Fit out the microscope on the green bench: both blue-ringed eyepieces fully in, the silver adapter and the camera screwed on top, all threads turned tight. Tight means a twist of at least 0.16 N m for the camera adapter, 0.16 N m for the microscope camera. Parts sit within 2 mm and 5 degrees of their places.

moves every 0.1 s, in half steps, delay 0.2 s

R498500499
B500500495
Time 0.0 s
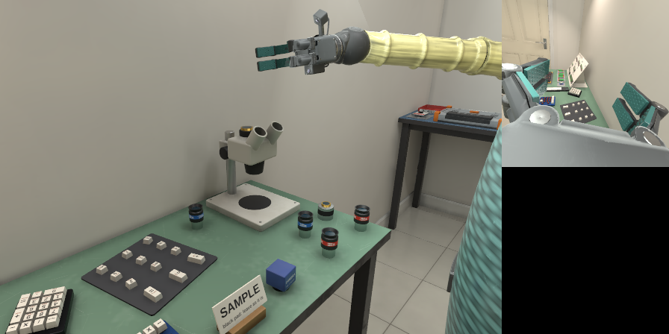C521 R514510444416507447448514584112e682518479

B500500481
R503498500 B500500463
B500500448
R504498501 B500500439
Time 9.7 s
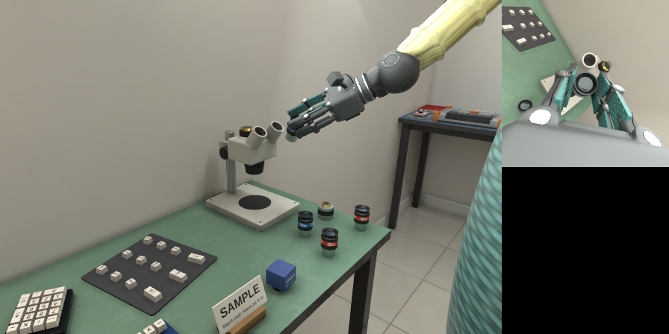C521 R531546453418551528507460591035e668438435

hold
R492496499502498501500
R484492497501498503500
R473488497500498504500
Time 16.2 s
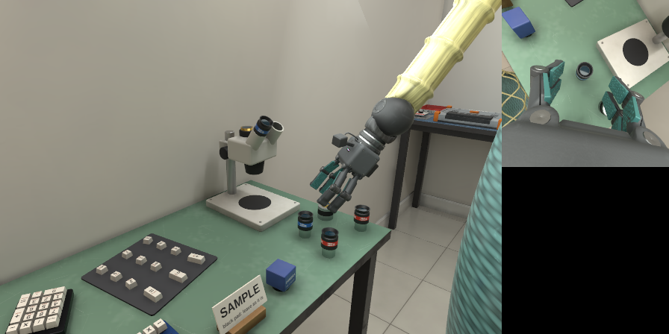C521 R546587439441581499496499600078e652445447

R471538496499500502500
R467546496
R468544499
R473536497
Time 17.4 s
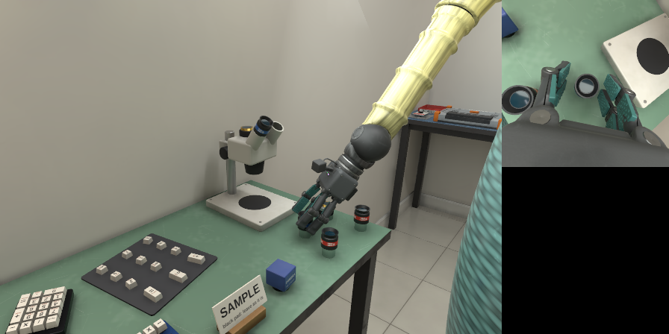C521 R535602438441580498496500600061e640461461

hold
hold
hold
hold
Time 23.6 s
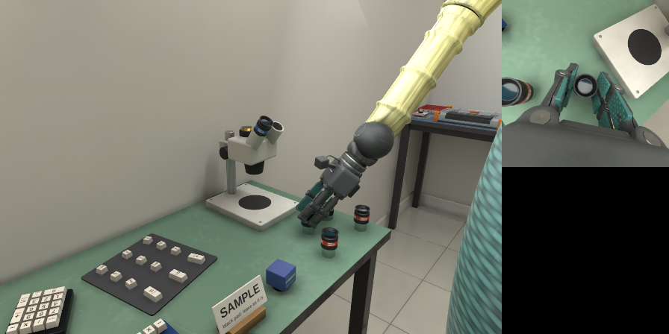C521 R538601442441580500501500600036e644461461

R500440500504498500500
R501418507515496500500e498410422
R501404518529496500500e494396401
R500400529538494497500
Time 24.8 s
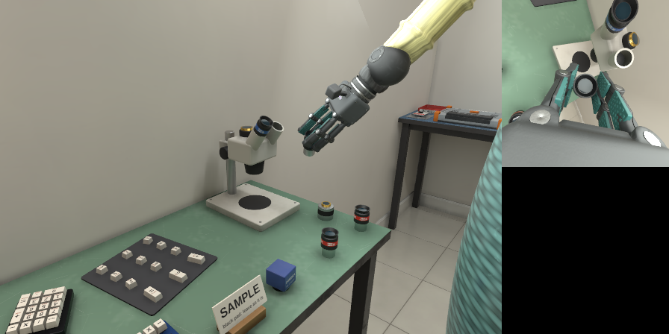C521 R540555460436573523486459590036e656426421

R505464528504492511500
R493474516504496506500
R486480507505498504500
R485488500
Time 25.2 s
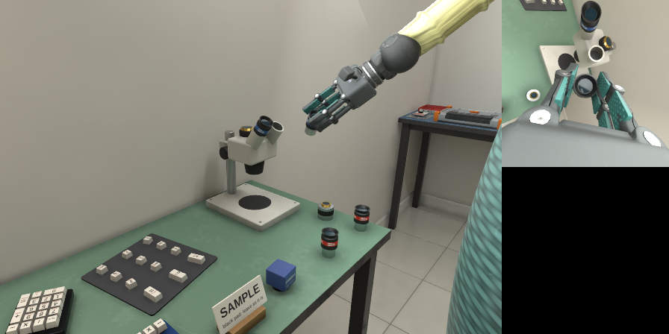C521 R543546468427565521483453587036e674433426

R488494497
R492498499
R495498498502498501500
hold
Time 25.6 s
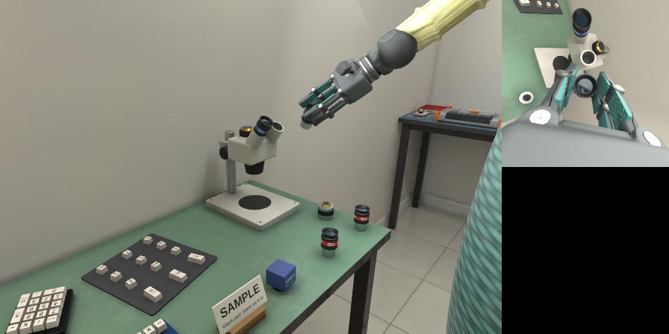C521 R540543469426563522483451586036e674434427

hold
hold
hold
hold
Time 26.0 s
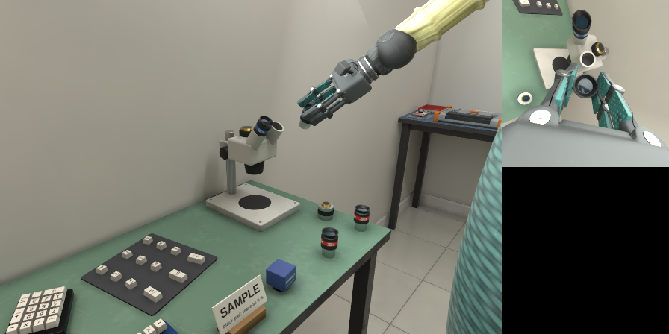C521 R540543469425563521483450585036e674434427

R495498498499500502500
R486496496
R475494491498498504500
R464490486499496506500
R462490487499494508500
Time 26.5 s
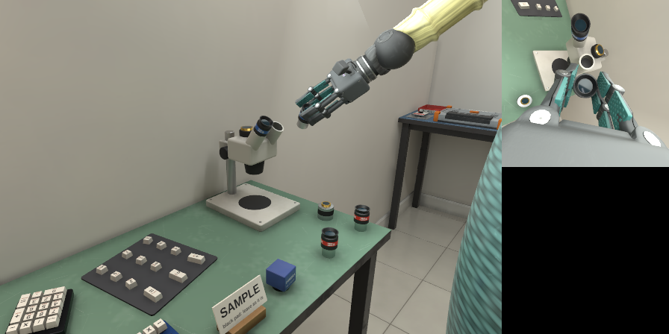C521 R538543468425562521483451585036e673434428

R464494488499494506500
R465496491499496506500
R467500492
R474506495498498504500
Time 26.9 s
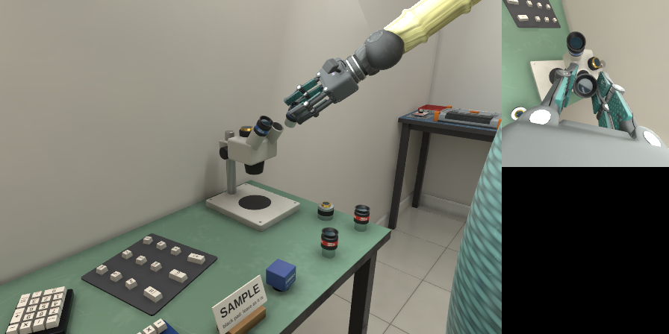C521 R530541466421559518482451585036e671437433

R480508500
R488508503
R491506500
R492504499
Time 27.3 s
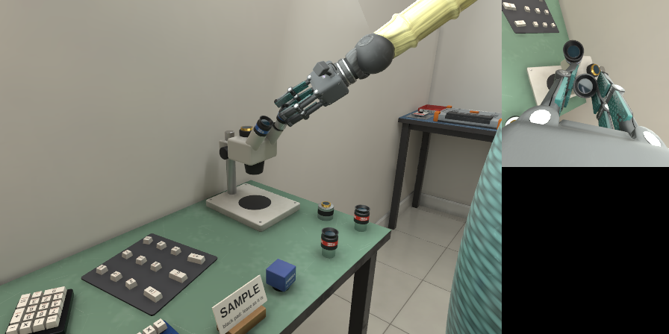C521 R525542465420557516482451585036e668440438

R491504500
R494502499
R494502499
R497504501499496506500
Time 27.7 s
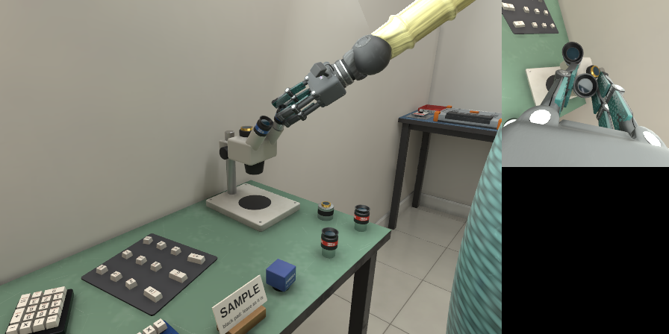C521 R523543465420557516483451585036e667441439

R503504503497492512500
R506504505496492514500
R504508506497494512500
R499512506499496508500
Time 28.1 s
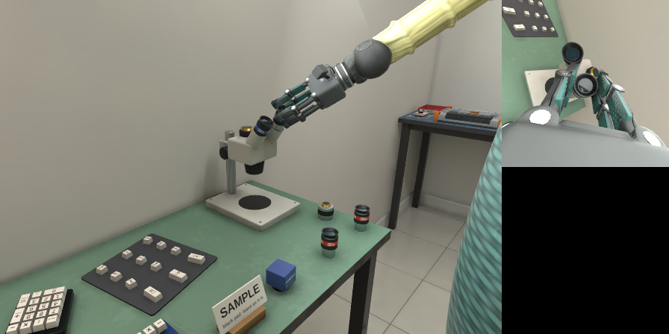C521 R523543466416553513482451585036e671447444

R497512507500498504500
R495514506
R493514506
R493512506
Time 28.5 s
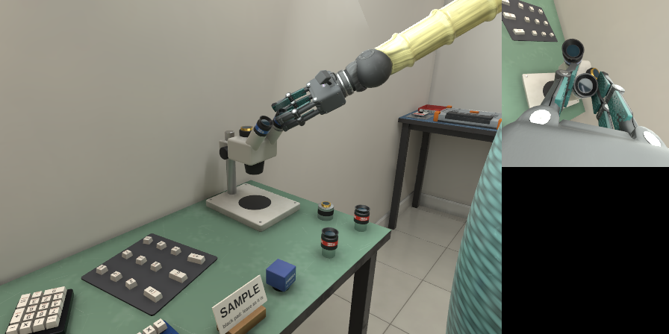C521 R523546467413548509482451585035e677459453

R496508505
hold
hold
R497506503501502498521
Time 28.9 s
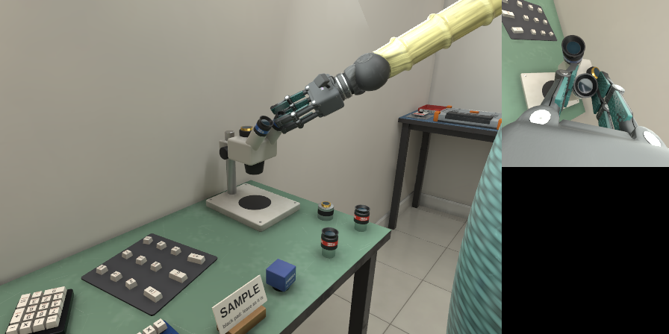C521 R522547468413548510482451585035e677461455

hold
hold
hold
hold
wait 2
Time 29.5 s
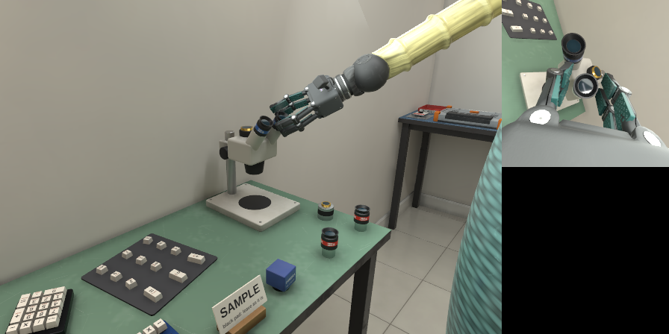C521 R522548468413549510483451585057e676461455

hold
hold
R507494499
R520486496
R542468490
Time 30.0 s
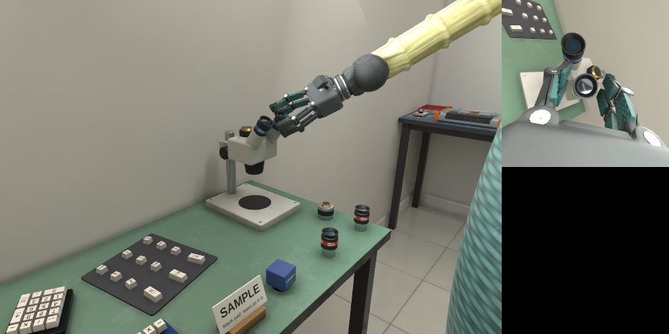C521 R522548468413549510483451585057e676461454

R565454487
R578444482
R575444483501500498521
R556460488
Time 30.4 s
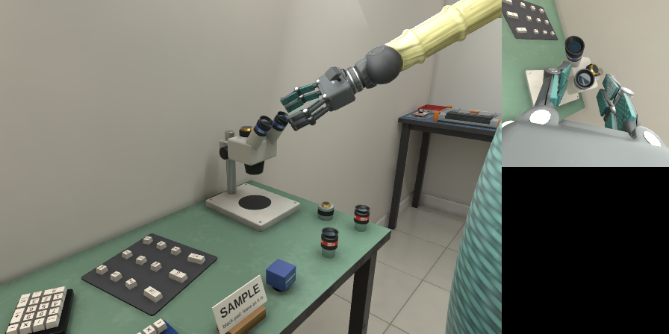C521 R531542467413548511483451585057e685457447

R530476492
R512492499
R502498501
hold
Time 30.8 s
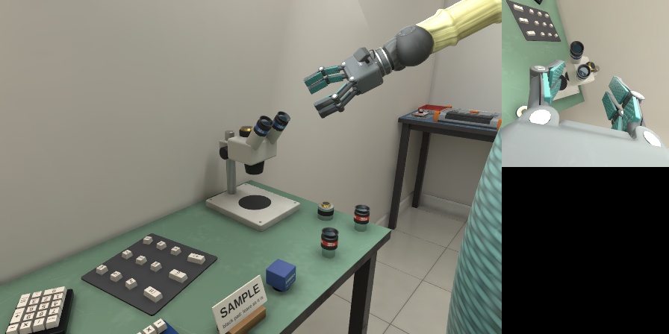C521 R543533464413549511483450585077e697451435

hold
hold
hold
hold
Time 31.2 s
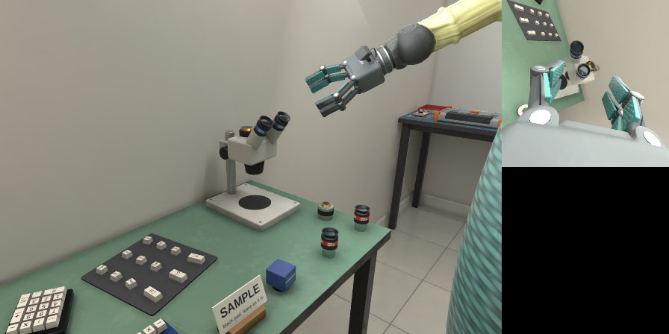C521 R543533464413549511483451585077e698451434

R497500497500498500500
R495504491501494498500
R492506488503490499500
R488508482505488498500
R488510477506484496500
R486514472509480495500
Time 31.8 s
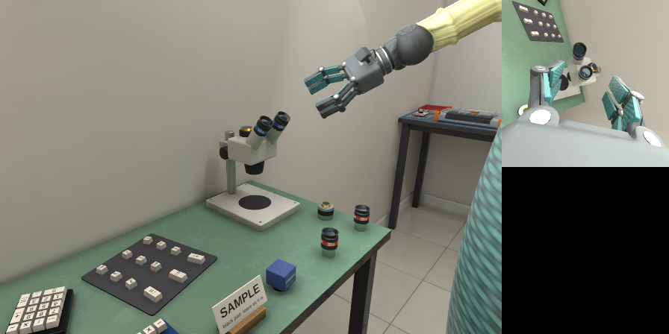C521 R542534462413549507479450584077e697451435

R483516468509476495500e489518524
R485520465509472495500
R487524461511470494500
R487524457514468493500
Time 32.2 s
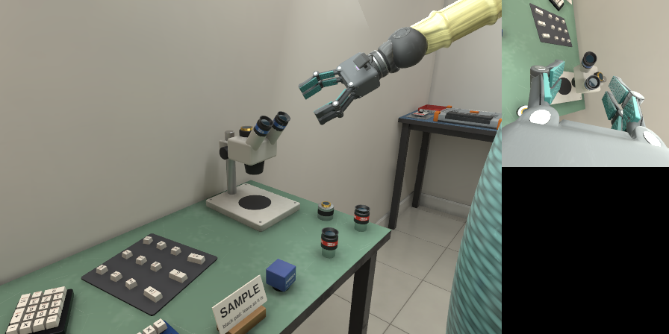C521 R540536457414552500468446578078e694453439

R487526455514466493500e481522533
R491530457514462493500e483532538
R495534458516460494500e481532538
R497536457518458495500e479534537
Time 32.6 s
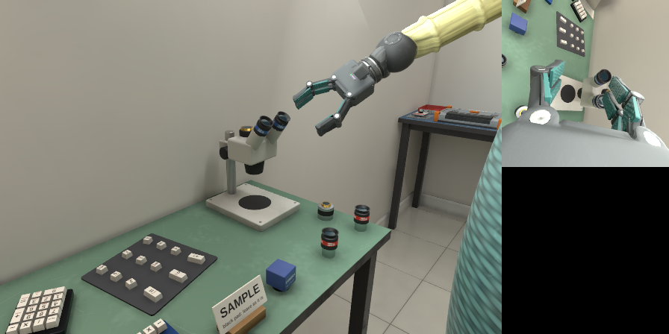C521 R536542447420557484446441561078e690457445

R499536458518456493500e478534539
R504538462518456493500e477536538
R508540467518456493500e477538538
R510542472520456494500e478542539
